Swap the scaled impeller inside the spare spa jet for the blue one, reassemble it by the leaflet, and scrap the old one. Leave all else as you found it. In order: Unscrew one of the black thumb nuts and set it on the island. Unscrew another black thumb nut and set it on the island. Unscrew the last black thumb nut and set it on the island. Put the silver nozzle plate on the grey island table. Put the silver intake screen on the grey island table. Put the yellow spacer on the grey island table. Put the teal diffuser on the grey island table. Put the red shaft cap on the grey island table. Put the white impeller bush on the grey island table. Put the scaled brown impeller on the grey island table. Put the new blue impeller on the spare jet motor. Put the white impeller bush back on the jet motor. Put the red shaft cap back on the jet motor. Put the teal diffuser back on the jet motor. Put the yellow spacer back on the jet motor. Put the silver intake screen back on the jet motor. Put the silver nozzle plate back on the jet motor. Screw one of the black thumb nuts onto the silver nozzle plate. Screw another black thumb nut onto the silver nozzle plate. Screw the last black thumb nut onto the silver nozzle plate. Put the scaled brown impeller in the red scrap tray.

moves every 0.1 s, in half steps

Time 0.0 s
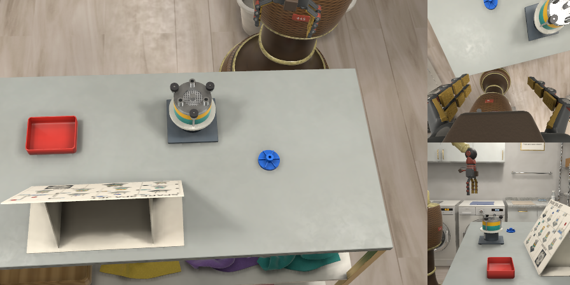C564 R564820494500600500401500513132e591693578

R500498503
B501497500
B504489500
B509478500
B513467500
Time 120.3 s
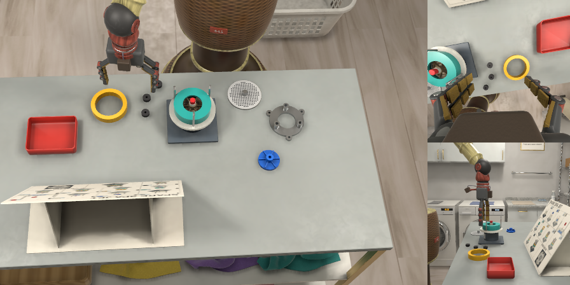C564 R461844461499600500400499504121e501711535

R600466486
R604484485
R605492483
R600500483
R590502485
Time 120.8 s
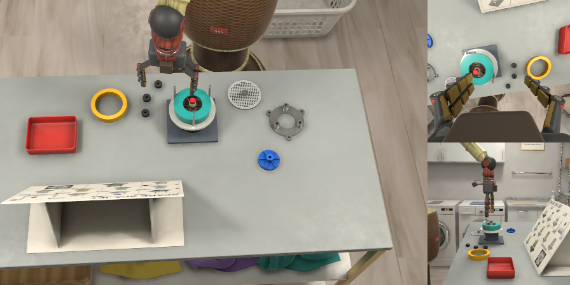C564 R488840456499600500400499504121e513707537

R574506491
R559506493
R540508497
R523510498
R510506501
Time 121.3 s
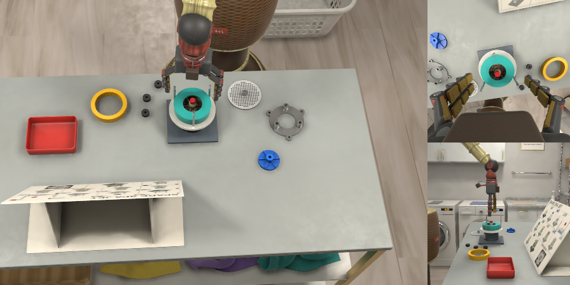C564 R503843454499600500400499504121e519707535

hold
hold
R497496503498500499500
hold
R499500502
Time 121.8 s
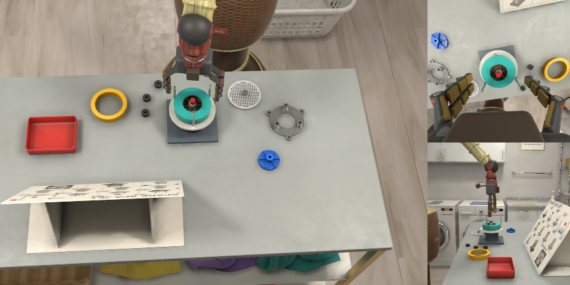C564 R503843454500600500400500504121e519707535

R499514502
R499532502
R499550502
R499558502
R500556503
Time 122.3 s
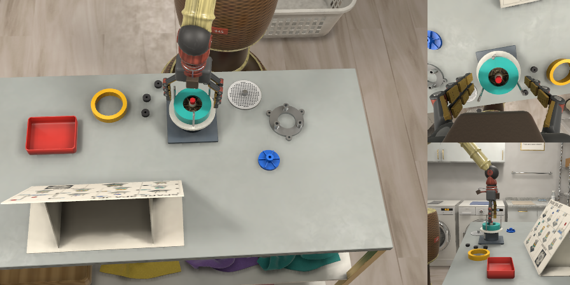C564 R503853454500600500400500504121e518712529

R500544503
R499530504
R499518504
hold
R499500502
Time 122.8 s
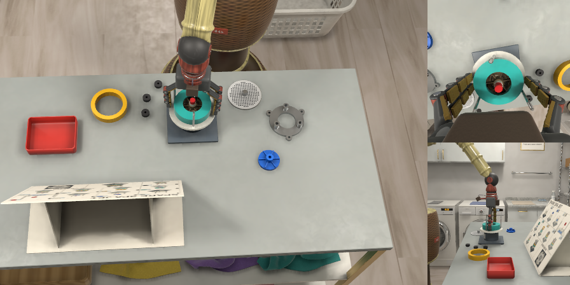C564 R503862454500600500400500504121e517716526

hold
hold
R499496502500500500478
hold
hold
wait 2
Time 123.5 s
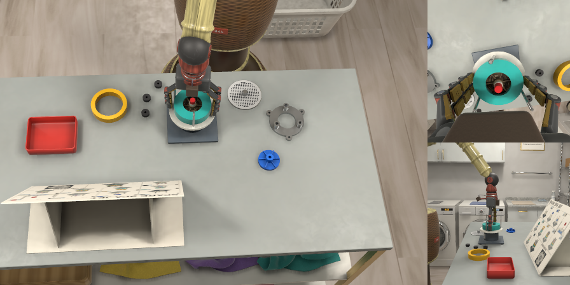C564 R503862454500600500400500504112e517716525

hold
hold
hold
R500498503
R500498503500500500490
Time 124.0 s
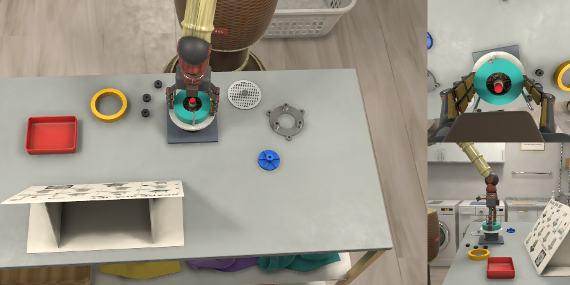C564 R503862454500600500400500504106e517716525

R500496503
R500486503
R499472502
R499454502
R499442504
R499436504
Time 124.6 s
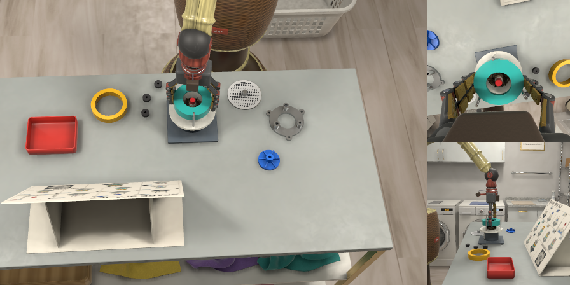C564 R503853454500600500400500504106e518712530

R499438502
R498438499
R500438497
R509442484
R520452467
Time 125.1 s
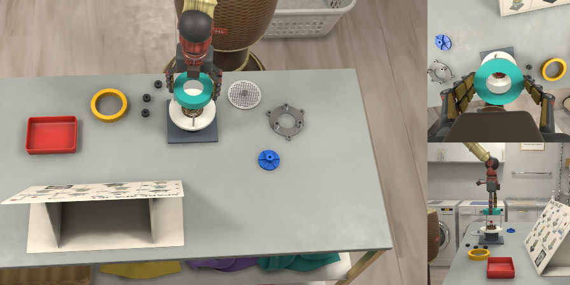C564 R504837452500600500400500504106e520706537

R536470441
R547486419
R551504409
R552518410
R547538419
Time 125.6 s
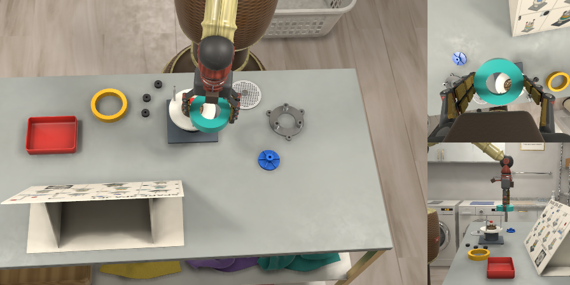C564 R516836431499600501400499504106e524714522

R541554429
R534574442
R527586451
R520594462
R515596471
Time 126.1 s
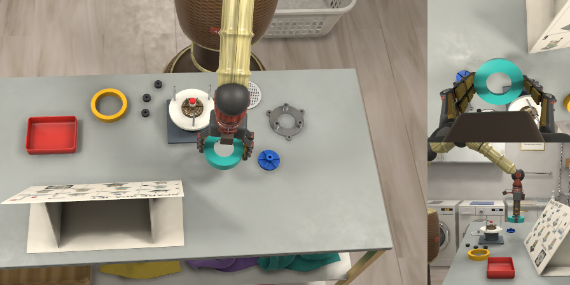C564 R526857415499600501400499504106e528731504

R509594484
R503586497
R497568503
R496552505
R497532503
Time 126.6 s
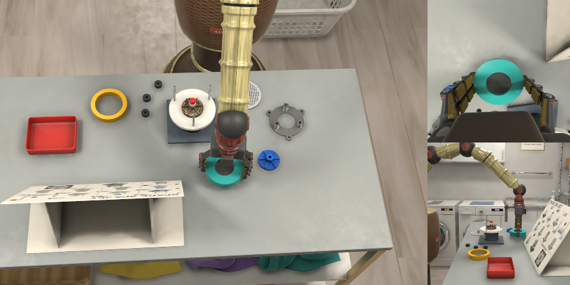C564 R527879412500600500400500504106e528744496

R499518504
hold
R499500504
hold
hold
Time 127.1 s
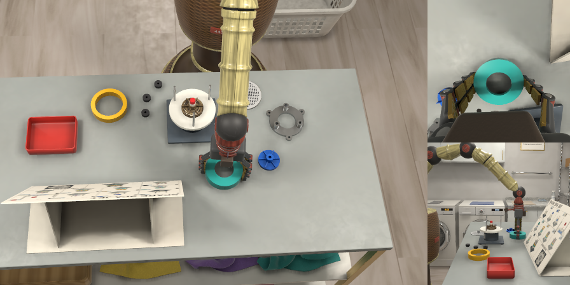C564 R527882412500600500400500504106e528746495

R497498503500500500515
hold
R497496503500502500500
hold
R499496502
R499494502
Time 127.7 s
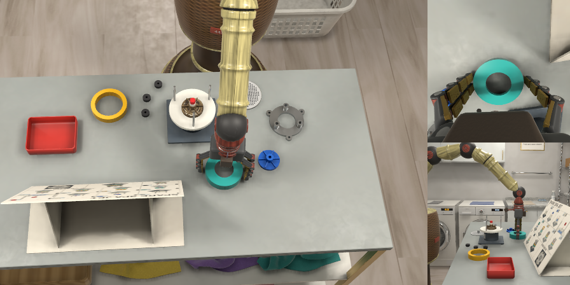C564 R527882412500600500400500505122e528746495

R500482503
R499466504498498499500
R496444507
R491424513500500500500
R486410522
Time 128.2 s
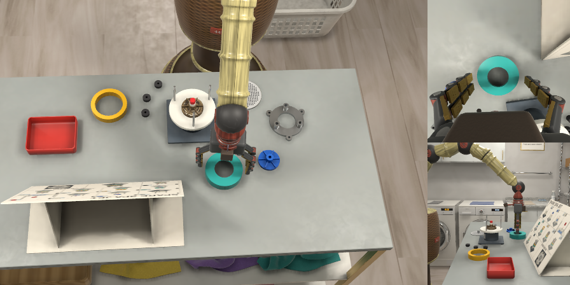C564 R526871414500600499400500504121e528738500

R482404532
R476402540
R473406546
R467418556
R459430568
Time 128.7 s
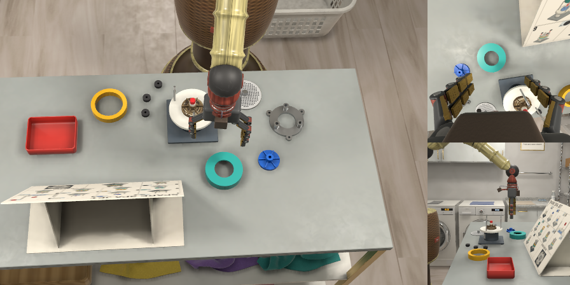C564 R520847425500600499400500504121e525720515

R452450580
R449468586
R452486585
R454496580
R461504566
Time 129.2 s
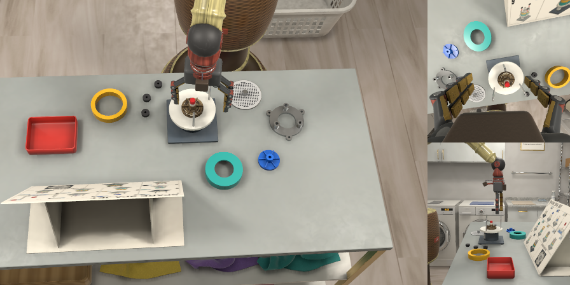C564 R508840446500600499400500504121e520709531

R470506553
R481510534
R489512519
R495506509
R498500506
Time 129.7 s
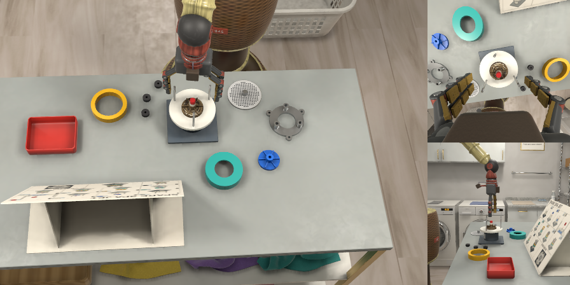C564 R503843454500600500400500504121e519707535

hold
hold
R499510502500500500460
R499524502500500500460
R500530503500500500460
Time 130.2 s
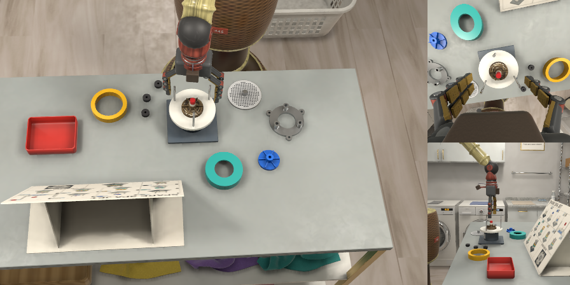C564 R503846454500600500400500504121e518709533

R499526502
R499520504
R499512504500500500460
R500504503500500500460
R499500502498500499460
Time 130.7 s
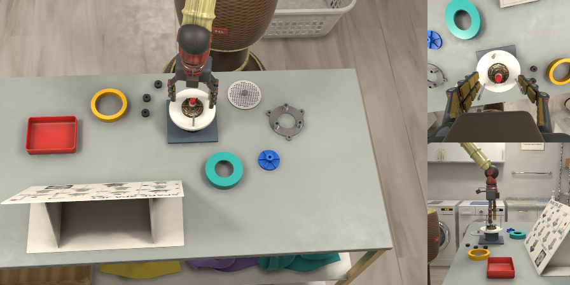C564 R503851454500600500400500504091e518711531

R499498502498500499460
R497496503500500500460
R499496502500500500460
R500496503500500500466
hold
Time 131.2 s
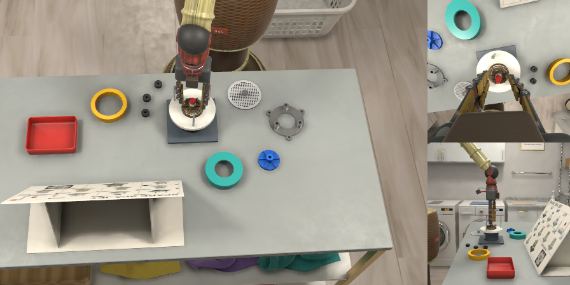C564 R503851454500600500400500504046e518711531

hold
hold
R499496502500500500478
hold
hold
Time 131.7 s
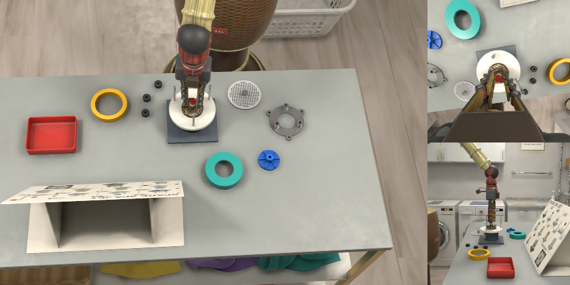C564 R503851454500600500400500504019e518711531

hold
hold
hold
hold
hold
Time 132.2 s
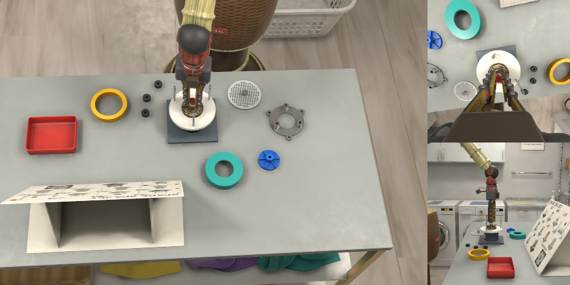C564 R503851454500600500400500504014e518711531

hold
R499490502
R499482502
R499466502
R499454504
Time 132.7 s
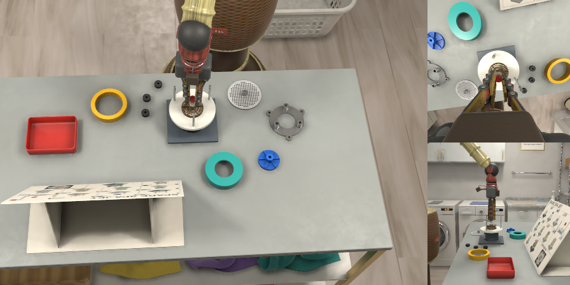C564 R503847454500600500400500504014e518709533

R500440503
R506430500
R528438492500500500500
R554456484
R579478473
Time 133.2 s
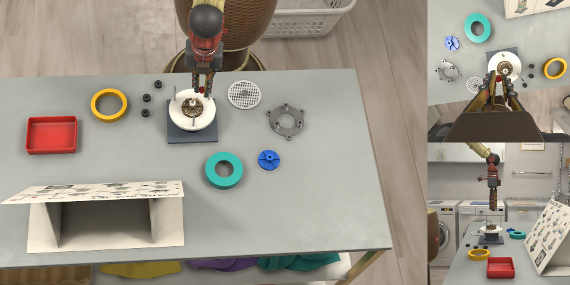C564 R511832451499600500400499504014e522704539

R594500468
R589532471
R576558476
R557582483
R540594487
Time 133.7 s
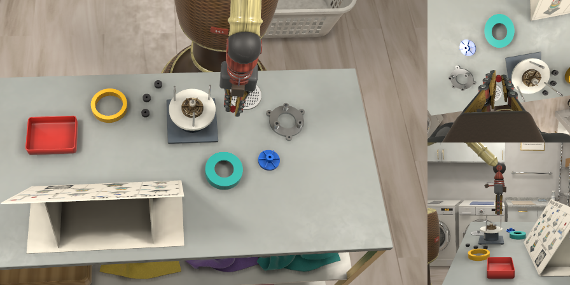C564 R532847444499600501400499504014e530711528

R531602492
R525602495
R520596496
R515586498
R507570498
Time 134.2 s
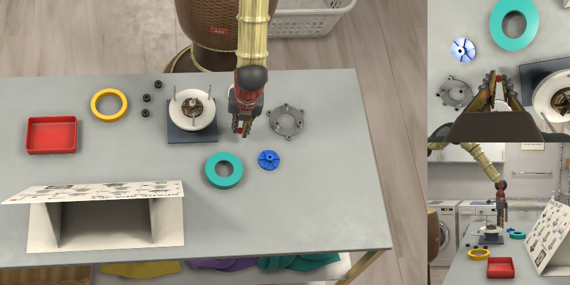C564 R539873442500600501400500504014e534725514

R500554503
R497534503
R497518503
hold
R497500503
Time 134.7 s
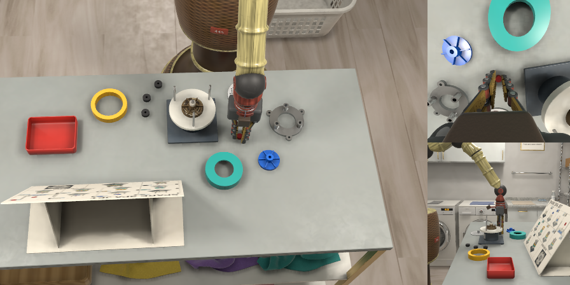C564 R539880442500600500400500504014e534730511

hold
hold
R497498503500498500516
hold
hold
hold
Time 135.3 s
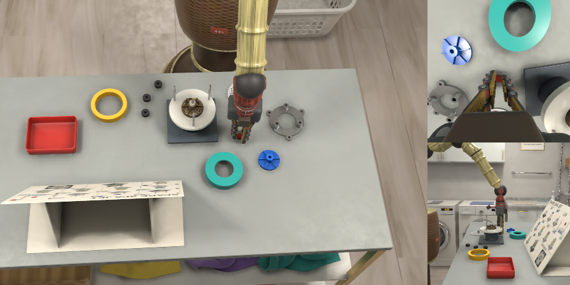C564 R539880442500600500400500503015e534730510

hold
R499492502
R499480502
R499466502
R497444503500502500500
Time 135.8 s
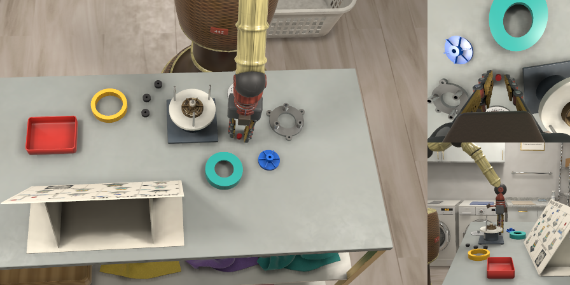C564 R539877442500600500400500503030e534728512

R499422502
R500406503
R499398504
R493392505
R483394507
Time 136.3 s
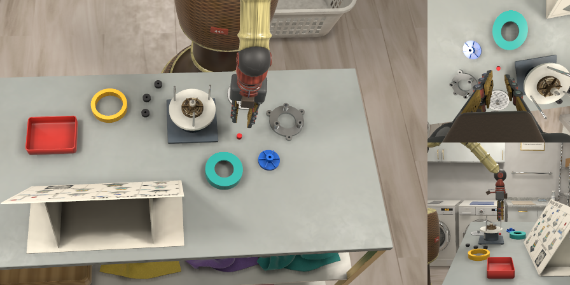C564 R538852442500600499400500504030e533715524

R461408514
R438424523
R417450528
R406472532
R407490533
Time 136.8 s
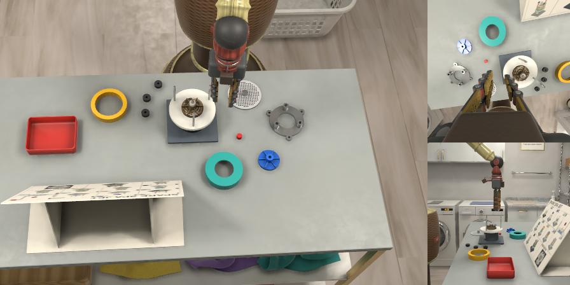C564 R521836448500600500400500504030e526706535

R414498531
R428506528
R443508519
R464512514
R481514510
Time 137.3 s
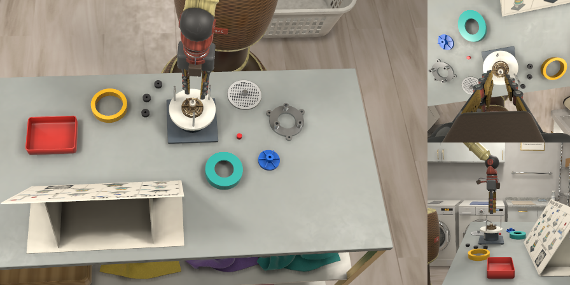C564 R504837454500600500400500504030e520706537

R492508506
hold
hold
R499518502
R497540500
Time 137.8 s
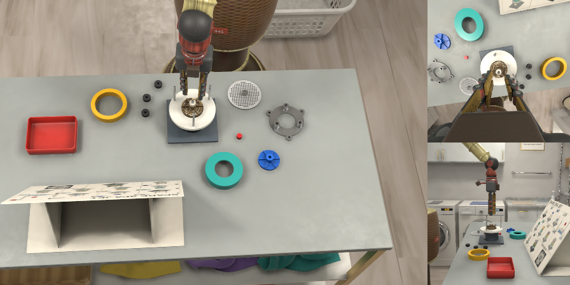C564 R503840454500600500400500504030e519707536

R497554503
R499552502
R500540503
R499524504
R497508503
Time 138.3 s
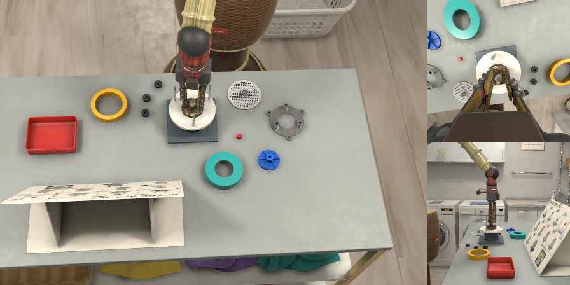C564 R503853454500600501400500504030e518712530

hold
hold
R500496503498500499480
hold
hold
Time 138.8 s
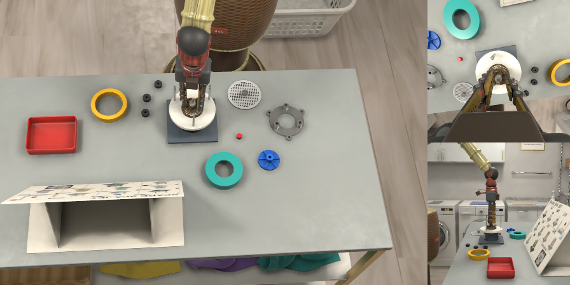C564 R503853454500600500400500504030e518712530

hold
hold
hold
R499498502
hold
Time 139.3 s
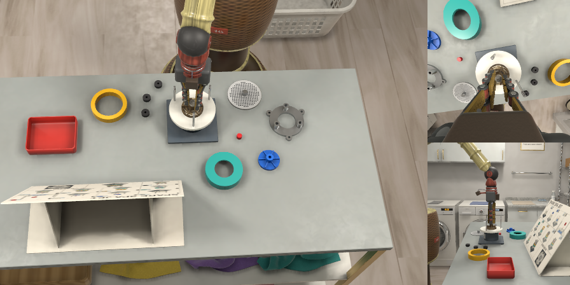C564 R503853454500600500400500504016e518712530

hold
hold
R499496502500500500492
R499486502
R499472502
R499448502
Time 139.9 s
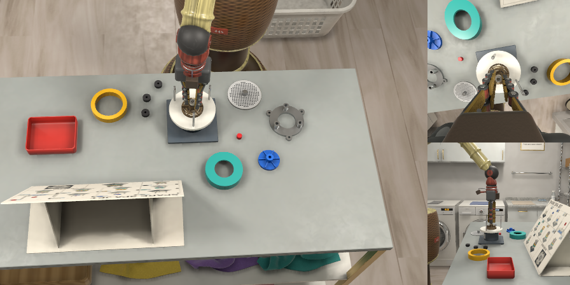C564 R503851454500600500400500504015e518711531

R500430503
R499416504
R503414503
R516424500
R534444503
